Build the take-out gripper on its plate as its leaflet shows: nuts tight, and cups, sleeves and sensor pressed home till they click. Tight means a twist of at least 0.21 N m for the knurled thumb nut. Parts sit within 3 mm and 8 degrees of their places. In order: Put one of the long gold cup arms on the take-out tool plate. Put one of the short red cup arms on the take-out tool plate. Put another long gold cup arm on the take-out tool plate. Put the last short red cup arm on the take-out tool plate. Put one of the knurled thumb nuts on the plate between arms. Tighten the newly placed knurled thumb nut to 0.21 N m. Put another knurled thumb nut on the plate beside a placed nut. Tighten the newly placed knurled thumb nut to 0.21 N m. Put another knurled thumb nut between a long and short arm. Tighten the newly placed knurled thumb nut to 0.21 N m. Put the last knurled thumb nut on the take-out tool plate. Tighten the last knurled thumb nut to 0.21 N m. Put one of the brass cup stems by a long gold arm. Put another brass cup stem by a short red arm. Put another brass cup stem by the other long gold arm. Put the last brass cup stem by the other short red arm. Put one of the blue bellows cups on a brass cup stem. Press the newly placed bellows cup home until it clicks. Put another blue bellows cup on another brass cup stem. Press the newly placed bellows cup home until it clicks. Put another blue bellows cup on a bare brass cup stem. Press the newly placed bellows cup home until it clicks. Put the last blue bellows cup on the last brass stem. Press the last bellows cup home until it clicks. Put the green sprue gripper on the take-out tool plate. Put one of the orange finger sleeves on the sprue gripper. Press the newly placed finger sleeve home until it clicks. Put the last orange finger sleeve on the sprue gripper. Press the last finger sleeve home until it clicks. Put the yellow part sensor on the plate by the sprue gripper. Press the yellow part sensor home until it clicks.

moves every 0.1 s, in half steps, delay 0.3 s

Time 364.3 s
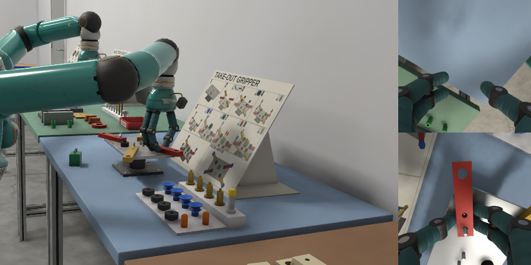C511 R479574566499600496435496424022t500480645i512519646m488519646e460526498 L413555666500600500443500418041t500530645i512471646m488471646e347514698

R501482496t500494501
R498468488500502500500t500493501i500506500m500506500
R498468463499516498500i500505500m500505500
R496476438501532497500
R497488421502550499500
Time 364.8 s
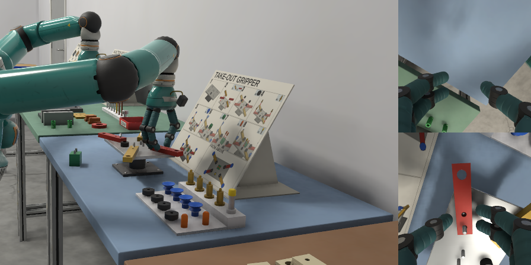C511 R479571566499600496435496425032t500475645i512523646m488523646e460526498 L413555666500600500443500418041t500530645i512471646m488471646e347514698

R497496417502562499500i500501500m500501500
R497504421502566499500e471492425
R495508423502566499500e464488425
R495512423502566499500e464496430
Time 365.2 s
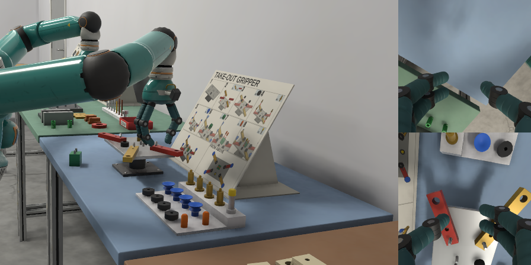C511 R479567552500600497416498446039t500471645i512527646m488527646e457523487 L413555666500600500443500418041t500530645i512471646m488471646e347514698

R495518423502566499500e463504434
R498528425502564499500e456500432
R497538429502558499500
R497540448502542499500
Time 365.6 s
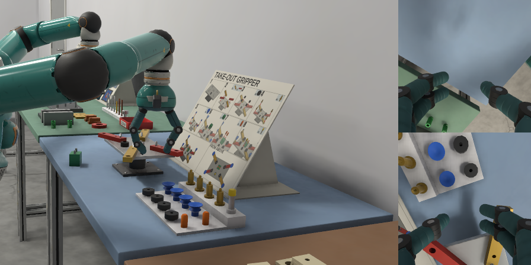C511 R477570534500600499400500498040t500471645i512528646m488527646e448522467 L413555666500600500443500418041t500530645i512471646m488471646e347514698

R498538469500524500500
R500524487
hold
hold
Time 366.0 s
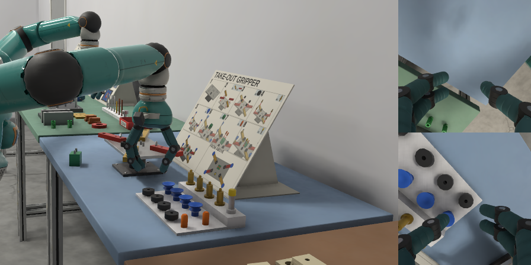C511 R477577523500600500404500529040t500471645i512528646m488527646e442523458 L413555666500600500443500418041t500530645i512471646m488471646e347514698

R500502500t500501500i500499500
R498518501t500502500m500499500
R496536499501500502500t500506498i500495499m500496499
R497540499t500502500i500499500m500499500
R499534498t500506499i500495499m500495499
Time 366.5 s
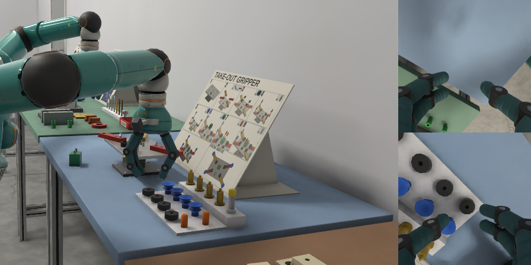C511 R477580522501600500405501530039t500471645i512527646m488527646e441524457 L413555666500600500443500418041t500530645i512471646m488471646e347514698

R500526500t500500501i500499500m500499500
R498520501t500505499i500496499m500496499
Rt500497501i500502501m500501501
R501504502i500502501
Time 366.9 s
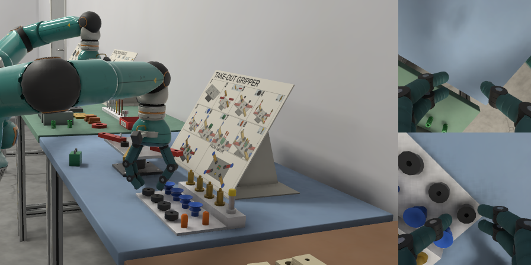C511 R476587522500600500405500530033t500475645i512525646m488525646e441526456 L413555666500600500443500418041t500530645i512471646m488471646e347514698

hold
R500500500t500508500i500492500m500493500
Rt500502500i500499500m500499500
Rt500507498i500494499m500495499
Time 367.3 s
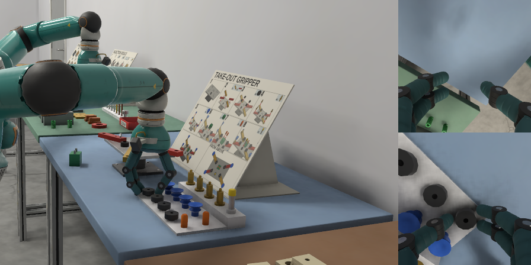C511 R476589522500600500405500530032t500476645i512524646m488524646e441527456 L413555666500600500443500418041t500530645i512471646m488471646e347514698

Rt500511496i500491497m500491497
Rt500513496i500489497m500489497
hold
hold
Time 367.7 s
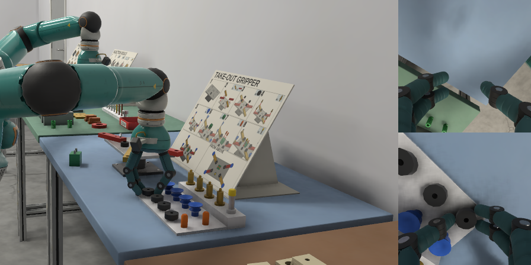C511 R476589522500600500405500530025t500479645i512521646m488521646e441527456 L413555666500600500443500418041t500530645i512471646m488471646e347514698

Rt500511496i500491497
hold
hold
R500480500
R499456504500496500500
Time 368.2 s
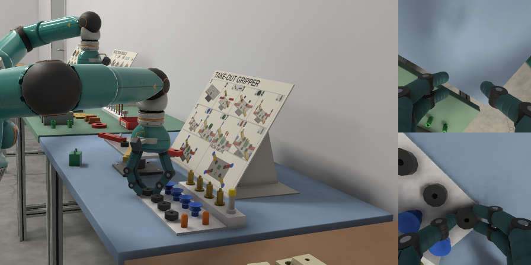C511 R476589522500600500405500530019t500482645i512519646m488518646e441527456 L413555666500600500443500418041t500530645i512471646m488471646e347514698

R497434516500484500500
R494422532500468500500
R489420556500454500500e530478545
R486428578500446500500e539478561
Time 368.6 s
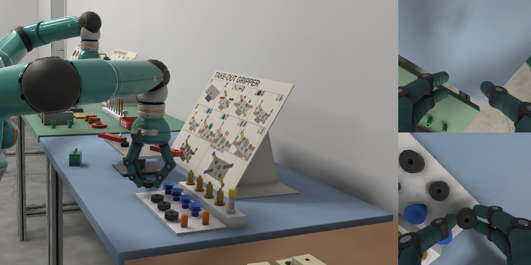C511 R476583522500600500404500528019t500482645i512519646m488518646e441526456 L413555666500600500443500418041t500530645i512471646m488471646e347514698

R483446594500440500500e547486577
R481464601500436500500e545490584
R481476606500434500500
R481484608500434500500
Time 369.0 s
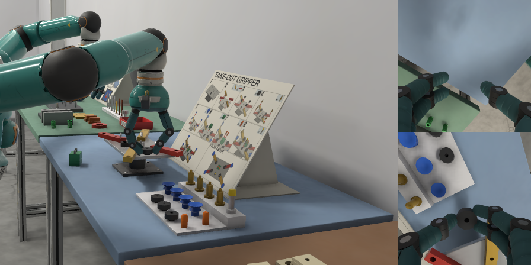C511 R474567536500600500400500493019t500482644i512519646m488518646e447521465 L413555666500600500443500418041t500530645i512471646m488471646e347513698

R480492610499432498500
R480500610500434500500
R480506610500436500500e517502602
R481510608502440499500e510504600
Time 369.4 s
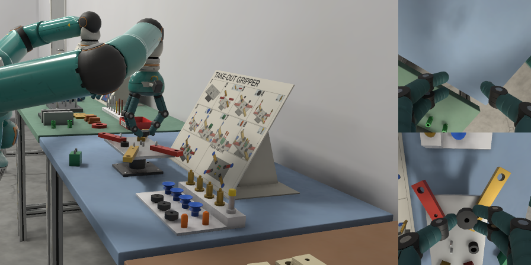C511 R470562558500600500415499447019t500482644i512519646m488518646e456520485 L413555666500600500443500418041t500530645i512471646m488471646e347514698

R483514605502448499500e503506598
R482516597502456499500e498506594
R486512578502470499500
R489510556502484499500
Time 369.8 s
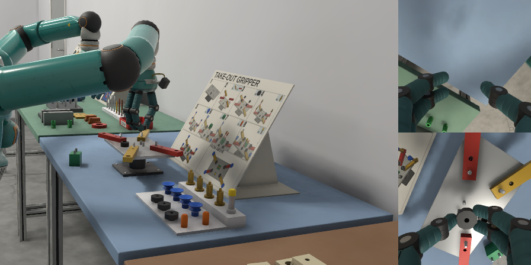C511 R466564582500600499448499415019t500482644i512519646m488518646e460521507 L413555666500600500443500418041t500530645i512471646m488471646e347513698

R495506529
R499502509500498500500
hold
hold
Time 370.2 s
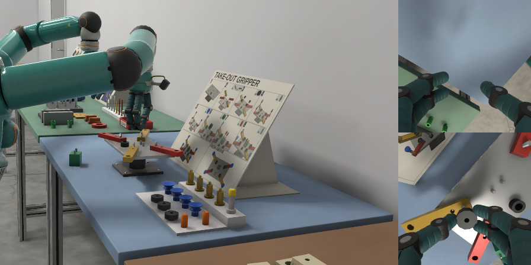C511 R463566597500600499466499406019t500482644i512519646m488518646e459523525 L413555666500600500443500418041t500530645i512471646m488471646e347514698

hold
R506502498
R509502497
R509502497
R506502498
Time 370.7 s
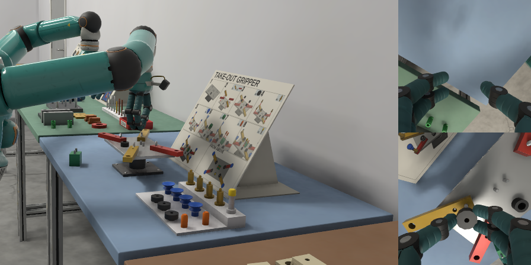C511 R463566597499600499466499406019t500482644i512519646m488518646e459523525 L413555666500600500443500418041t500530645i512471646m488471646e347514698

R504506499498500501500
R502510499
R500512500
R500510500
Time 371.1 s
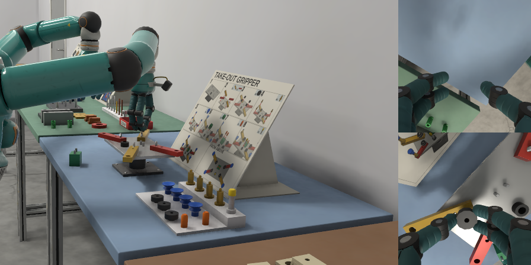C511 R465567597499600499466499406019t500482644i512519646m488518646e459523525 L413555666500600500443500418041t500530645i512471646m488471646e347514698

R500512500
R500510500
R500506500
hold
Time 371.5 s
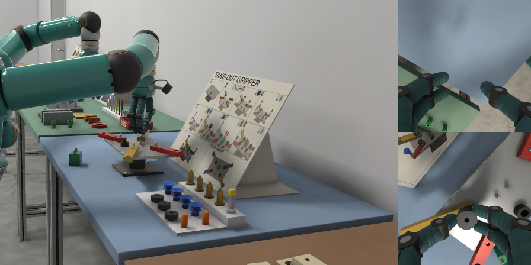C511 R465569597499600499466498406019t500482644i512519646m488518646e459524525 L413555666500600500443500418041t500530645i512471646m488471646e347514698

hold
R501502497502548499500t500516493i500486495m500488496
R503502495503596497500t500518492i500485495m500486496e502494487
R503502495501614497500t500519491m500486495
R503502497500616500500e499488496
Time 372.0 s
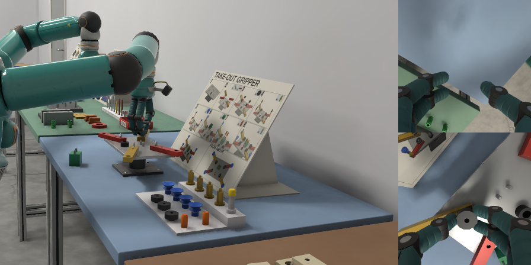C511 R465570597499600499463498407019t500482644i512518646m488518646e459525525 L413555666500600500443500418041t500530645i512471646m488471646e347514698

R501502497501618502500
R501502497501618502500
R501502497498616501500e499488496
R499500498498616501500
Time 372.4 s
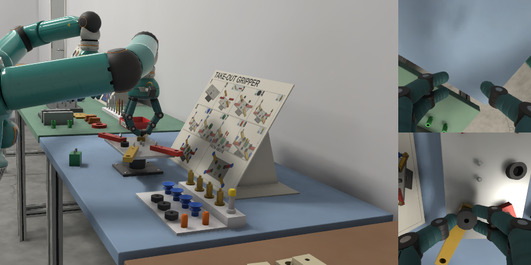C511 R465570596500600500403500476018t500483644i512518646m488518646e459523523 L413555666500600500443500418041t500530645i512471646m488471646e347513698

R499500498500618500500
R499500498500616500500e497486497
R499500498500616500500
R500500500501618502500e497486497
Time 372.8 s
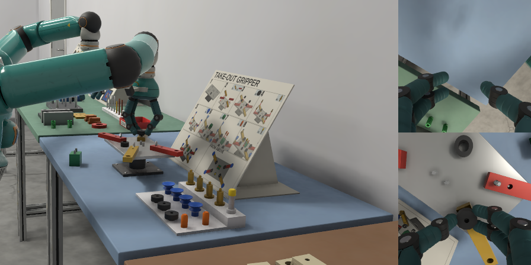C511 R465570596500600500413500549018t500483644i512518646m488518646e459521522 L413555666500600500443500418041t500530645i512471646m488471646e347514698

R500500500501618502500
R498500501500616500500e496484499
R498500501498616501500
R499500503501618502500e494480502
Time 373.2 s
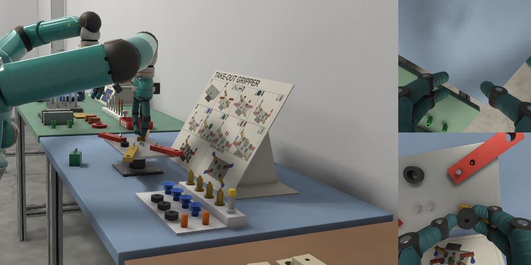C511 R464570595500600500491500600018t500483644i512518646m488517646e458518521 L413555666500600500443500418041t500530645i512471646m488471646e347514698

R501500502501618502500
R501500502500616500500
R501500504500616500500
R501500504500616500500e492480503
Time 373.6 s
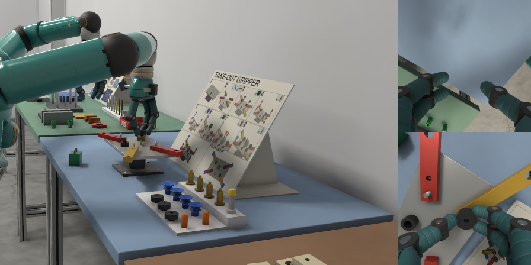C511 R464570595500600500561500579018t500483644i512518646m488517645e457515521 L413555666500600500443500418041t500530645i512471646m488471646e347514698

R503500503501618502500
R503500503501618502500
R503500503501618502500e493482504
R503500503500616500500
